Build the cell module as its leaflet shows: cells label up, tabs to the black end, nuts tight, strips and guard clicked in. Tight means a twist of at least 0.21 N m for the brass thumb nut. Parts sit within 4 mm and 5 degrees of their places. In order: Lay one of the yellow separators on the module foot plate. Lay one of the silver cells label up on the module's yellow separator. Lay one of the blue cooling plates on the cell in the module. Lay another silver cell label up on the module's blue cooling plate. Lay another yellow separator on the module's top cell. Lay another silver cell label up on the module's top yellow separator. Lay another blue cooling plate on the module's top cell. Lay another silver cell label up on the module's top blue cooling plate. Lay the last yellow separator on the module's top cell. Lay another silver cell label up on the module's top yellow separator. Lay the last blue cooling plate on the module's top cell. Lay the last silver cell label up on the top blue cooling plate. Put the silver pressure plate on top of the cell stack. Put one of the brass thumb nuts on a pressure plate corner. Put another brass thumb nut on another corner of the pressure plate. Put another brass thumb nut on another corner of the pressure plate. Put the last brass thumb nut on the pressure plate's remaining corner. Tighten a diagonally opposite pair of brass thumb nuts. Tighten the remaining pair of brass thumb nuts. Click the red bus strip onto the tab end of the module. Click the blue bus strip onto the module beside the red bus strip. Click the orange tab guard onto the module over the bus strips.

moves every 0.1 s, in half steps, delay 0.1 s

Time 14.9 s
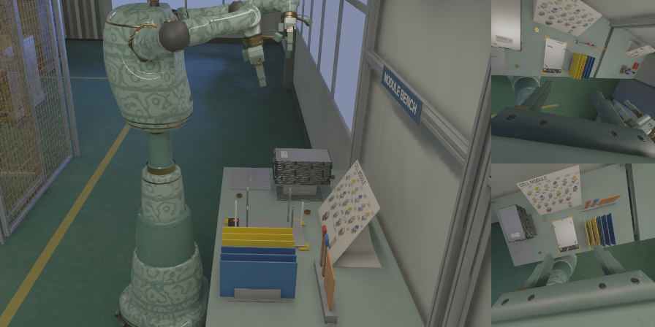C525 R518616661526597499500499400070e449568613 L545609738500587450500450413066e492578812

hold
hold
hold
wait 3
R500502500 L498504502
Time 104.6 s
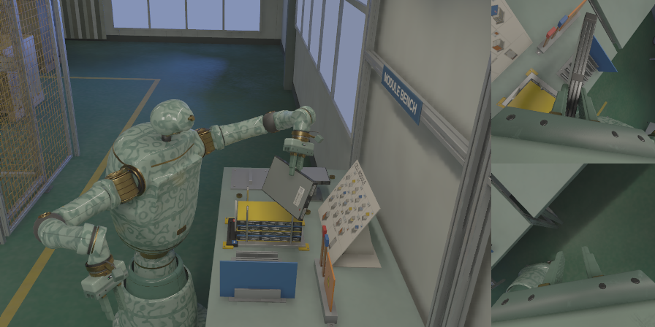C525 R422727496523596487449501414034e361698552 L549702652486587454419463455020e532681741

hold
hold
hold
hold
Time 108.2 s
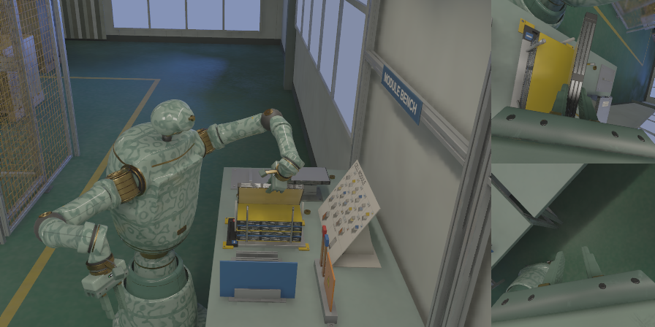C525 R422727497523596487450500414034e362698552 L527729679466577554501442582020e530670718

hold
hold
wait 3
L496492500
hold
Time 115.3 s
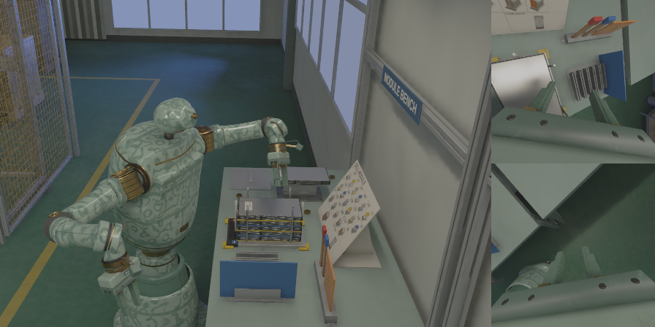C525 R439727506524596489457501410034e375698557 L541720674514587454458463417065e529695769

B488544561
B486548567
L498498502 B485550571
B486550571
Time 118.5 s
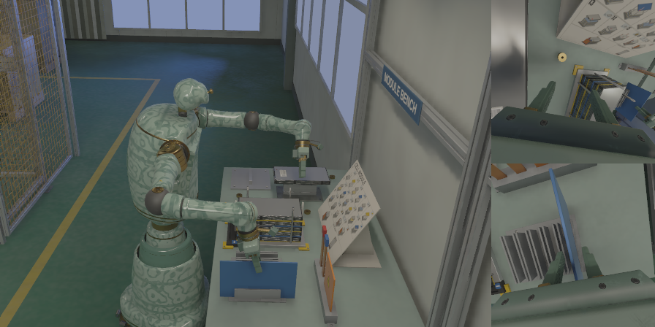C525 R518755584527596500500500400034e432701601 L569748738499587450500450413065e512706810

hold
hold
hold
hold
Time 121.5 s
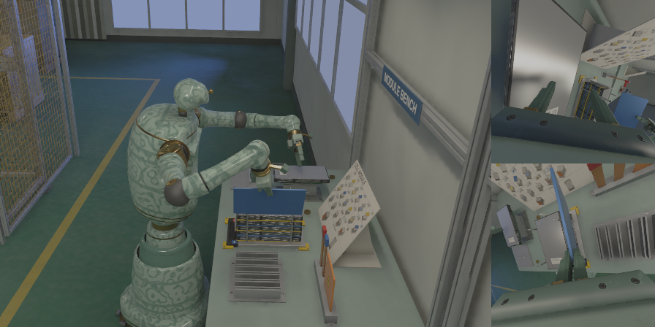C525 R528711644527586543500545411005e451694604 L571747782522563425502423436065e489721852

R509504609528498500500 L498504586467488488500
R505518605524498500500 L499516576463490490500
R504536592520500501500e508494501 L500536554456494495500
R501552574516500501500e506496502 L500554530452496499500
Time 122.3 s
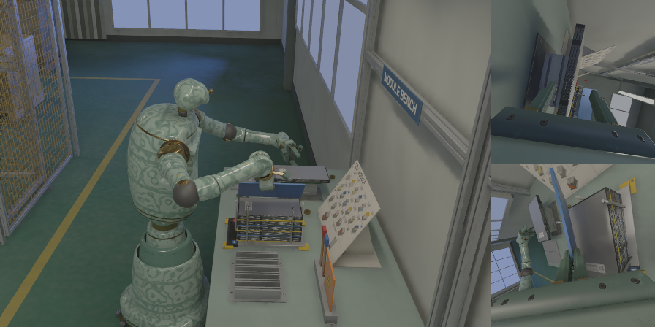C525 R531727677526573564500566425005e455697605 L570761803534511407500401488065e481740849

hold
hold
R499500512504500498500 L503500484498500500500
R496504526 L506502470492500499500
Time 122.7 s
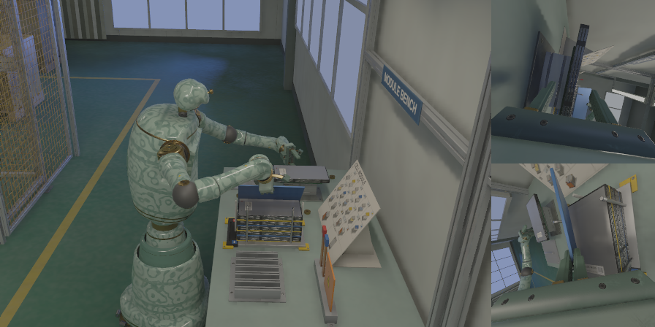C525 R531728677526572564500566425005e455697605 L570761803535509407500401490065e481741848

R496506530504500498500 L508502464490500501500
R496506528 L508502462492500501500
R495502516 L508500462492500499500
L506502466492500499500
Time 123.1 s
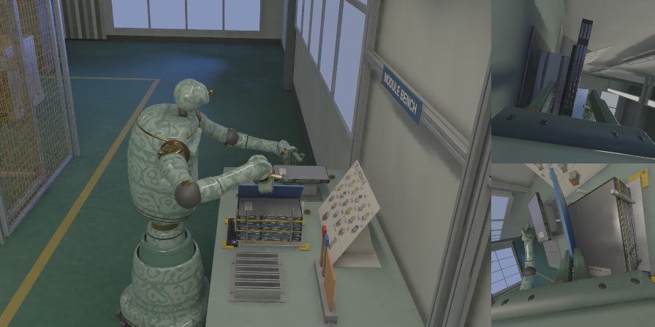C525 R530730683527571565500567426005e457697605 L573762795534503406500400497065e484744843

L503500480494500500500
hold
L498498500
hold
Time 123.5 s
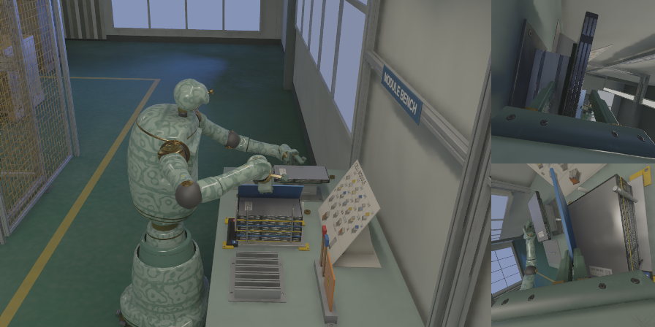C525 R530730683527571565500567426005e457697605 L574762791534500406500400500065e484745841

hold
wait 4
R498498502500502500529 L498498502500500500460
L498498502500500500460
R498498502502500500500 L498500500500500500460
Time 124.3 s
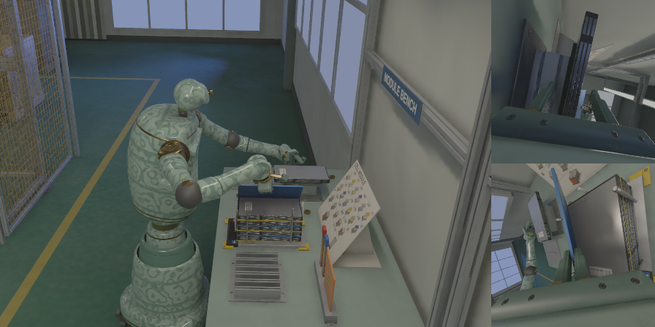C525 R530730683527572564500567426034e457697605 L573762791534500406500400500041e484745841

L498500500500500500474
hold
hold
R498510494498500500500
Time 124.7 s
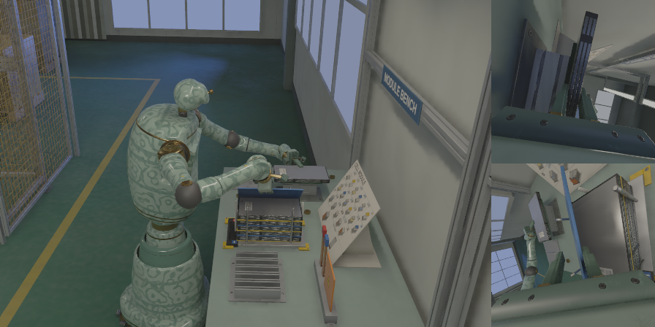C525 R530730683527571565500568426034e457697605 L573762791534500406500400500020e484745841

R499530484492500499500
R497544478488500499500 L496486498502500500500
R498550476486500501500 L492460495506500500500
R497550478486500501500 L485428491512502499500
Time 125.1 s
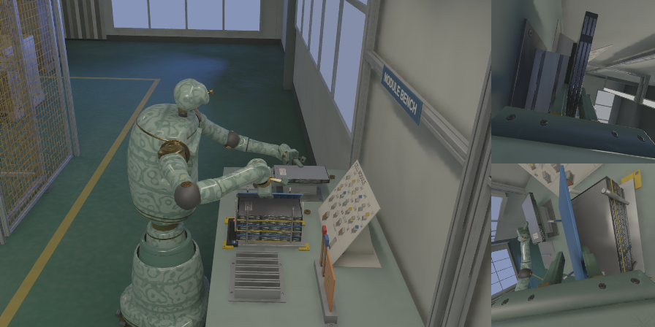C525 R530737680527575560500563422034e456698605 L573762791535502406500400498020e482744845

R497552480486500499500 L473400486516502497500
R495546480488500499500 L461388481520502497500
R496534476490500499500 L457388477522504497500
R496522474 L456396465520504497500
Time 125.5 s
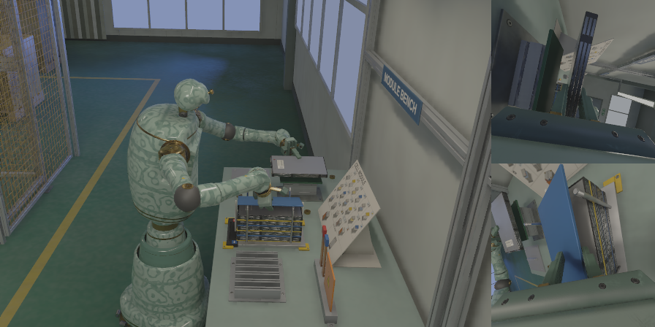C525 R530748675527580553500555417034e455700605 L567744788535522409501403477020e478732857

R496510476 L455406451518502497500
R497500478 L450422437516502497500
R497492480 L449438425514504499500
R497474480 L449452415512504499500e529480484
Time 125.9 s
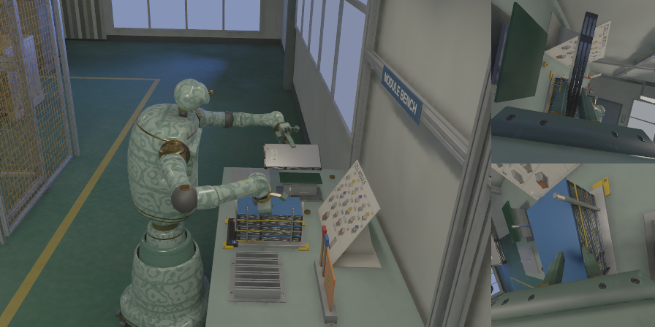C525 R530750670527581552500554416034e453700604 L558728776535539415501409458020e480720861

R497448478 L452460409510504499500e536486474
R490438461 L452466409508502501500e540482469
R478450434 L450466407508502501500e545478461
R471466416 L448466406508504499500e549476451
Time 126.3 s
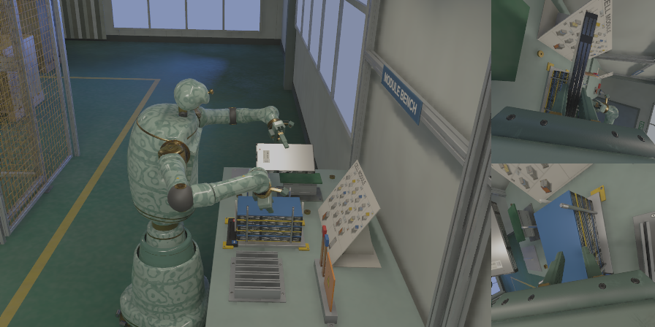C525 R529740662527581552500554416034e447698603 L549722756535550421501416446020e490715854

R468476410 L450466407508504501500e554472441
R466480408 L454470409508504501500e554468435
R466478406 L456472407508504499500e551466427
R466478406 L460474403508502501500e548466415
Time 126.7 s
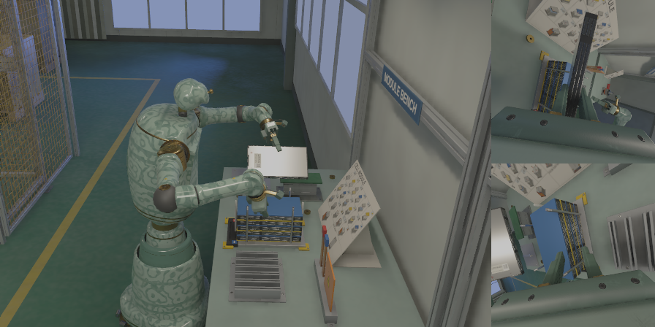C525 R523734642528581552500554416034e436700601 L539717735535559427500422437020e502706839

R466480406 L468476400506502500500e542468407
R470482414 L477482398504502500500e534474404
R475484426 L483488399502502500500e526476402
R481490451 L488502403500502500500e518490409
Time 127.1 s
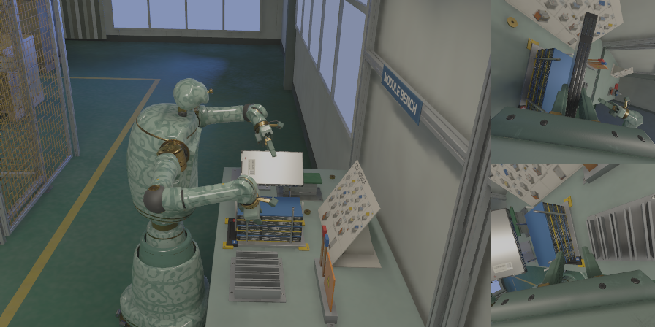C525 R517730622528581552500554416034e431700601 L533714712534565433501428430020e511698816

R489496479 L489522415500502500500e511508421
L494542435e504524442
L496556462e500538470
L497546486
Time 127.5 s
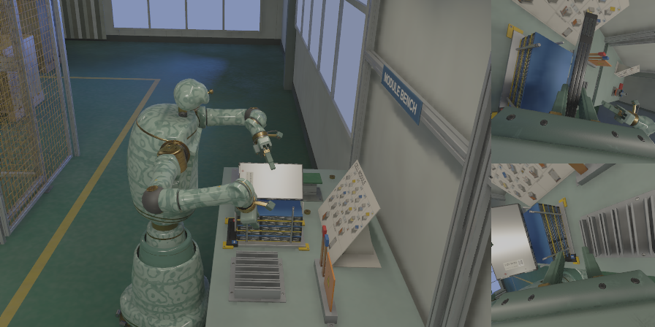C525 R515729617527581552500554416034e430700601 L532722695534567434500430429020e512702802

R498498502 L498518500
L500496502
hold
hold
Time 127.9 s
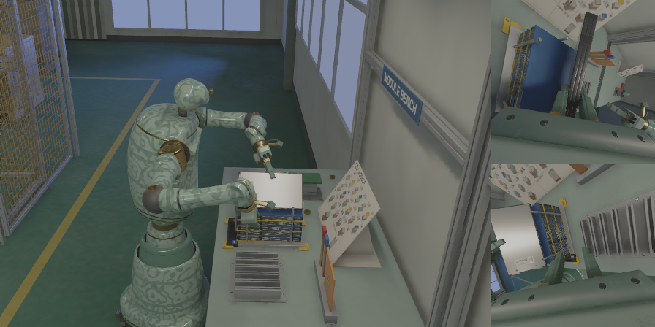C525 R515729617527581552500554416034e430700601 L532727693534567434500430429020e512704801

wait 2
R498496502
hold
L496492502494500500500
hold
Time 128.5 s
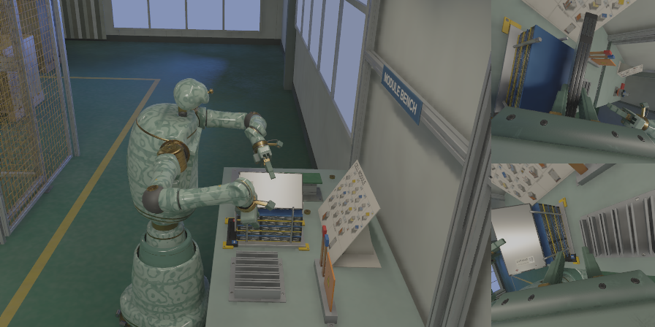C525 R515729617527581552500554416034e430700601 L532727694534567434500430429020e512704802

L498492502
hold
L498496496
L497502490494500500500
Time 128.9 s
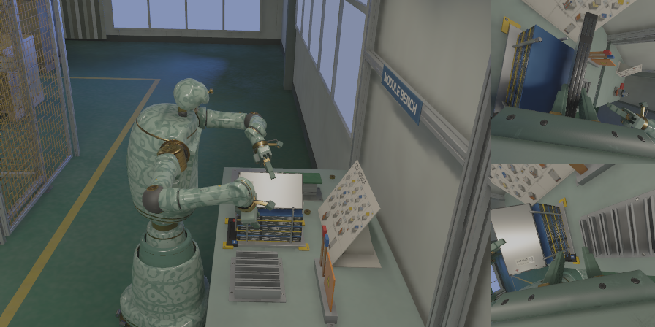C525 R515729617527581552500554416034e430700601 L532727693534566433500429429020e512704801

L495504488
L495502488
hold
hold
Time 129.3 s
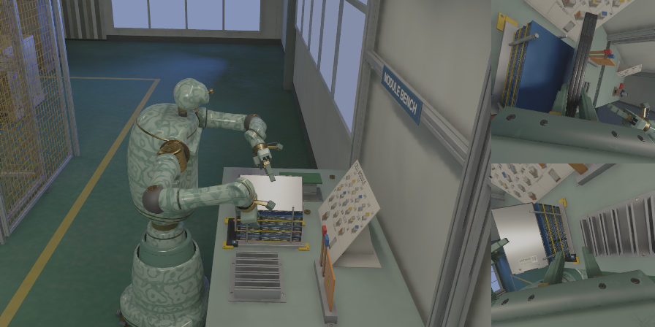C525 R515729617527581552500554416034e430700601 L532729690534566433500429430020e512706799

L498492502494500498500
hold
hold
L498496502500500502540
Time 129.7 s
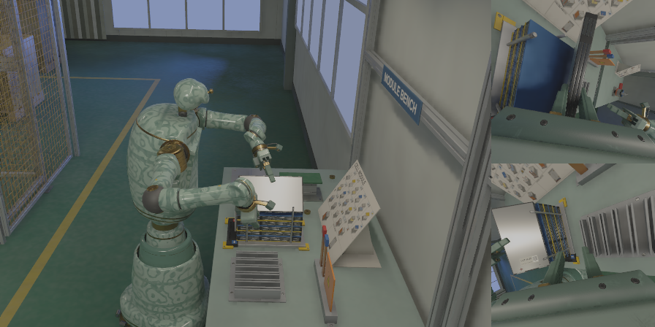C525 R515729617527581552500554416034e430700601 L532730690535565433499428430020e512706799

L498496502500500500540
L496498502498500500530
hold
L498504500500500500500
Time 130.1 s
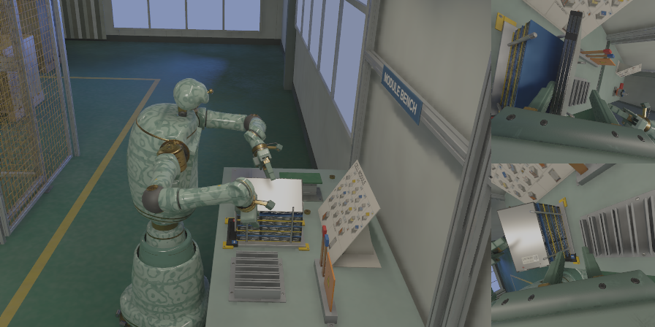C525 R515729618527581552500554416034e430700601 L532729691534565433499428430066e512706799

L498524504508500501500
L499546510514500501500
L499556510518500499500
R498500500 L499558512518500499500
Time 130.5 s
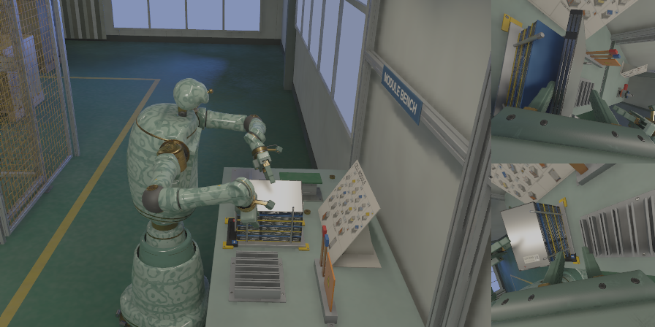C525 R515729618527581552500554416034e430700601 L532736692534570437500434425066e512707798

L497546516514500499500
L498534524510500499500
L498520528506500500500
L498506524
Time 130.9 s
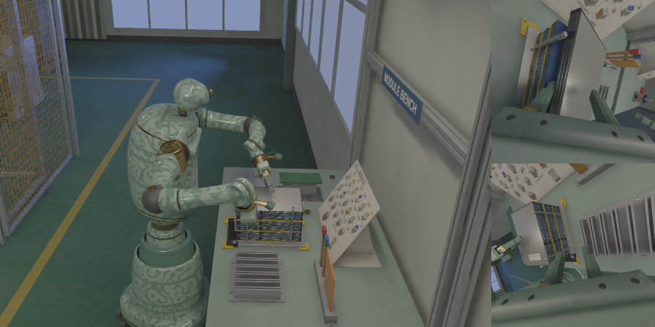C525 R515729617527581552500554416034e430700601 L532746697535576444499441419066e512709800

L499492520
L499478520
L499460518
L499442522502502500500
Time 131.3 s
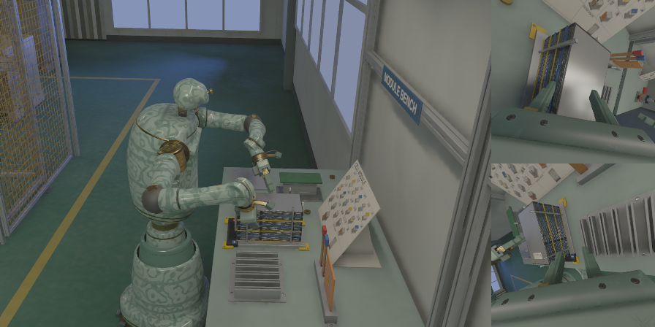C525 R515729617527581552500554416034e430700601 L532743701535576445499441419066e512706804

L491444548506514502500
L483460579512530505500
L477488605518542505500
L472512618522550503500
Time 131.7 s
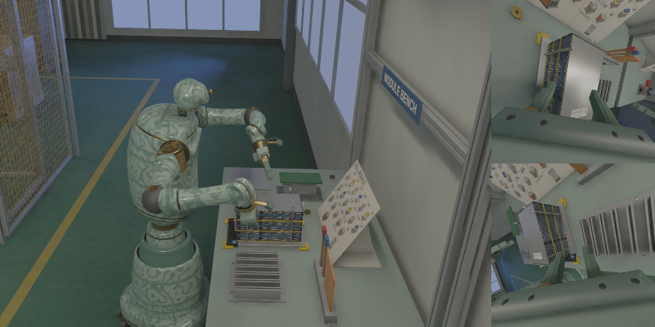C525 R515729618527581552500554416034e430700601 L530733714525580445488446417066e510699819

L470530620524554502500
L472542618526554502500
L474546619526554500500
L474546621524554500500
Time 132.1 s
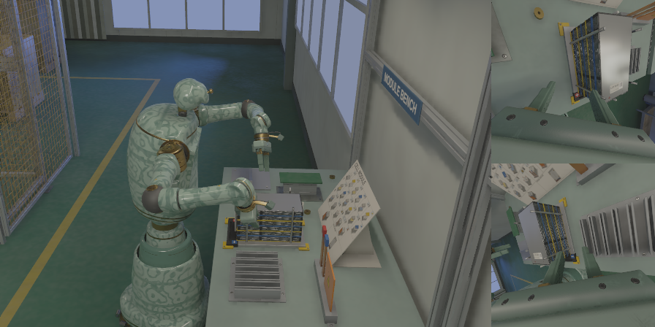C525 R515729618527581552500554416034e430700601 L523740740504589454455461420066e503698837

L474546621524554498500
L476546623524554496500
L476546621524554494500
L478544621523554491500e454480553
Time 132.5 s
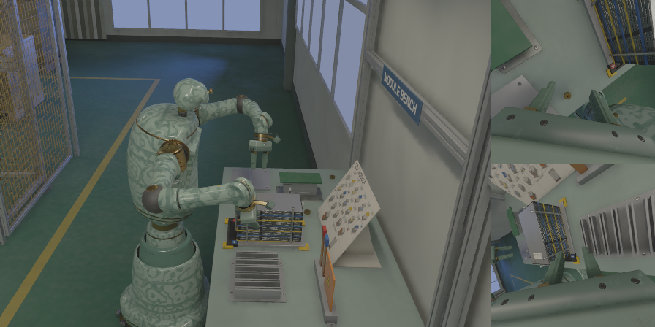C525 R515729618527581552500554416034e430700601 L518750766492595471425475439066e494696851

L480544623521554489500
L482544623521552487500
L482546621521554485500
L482546615519552485500
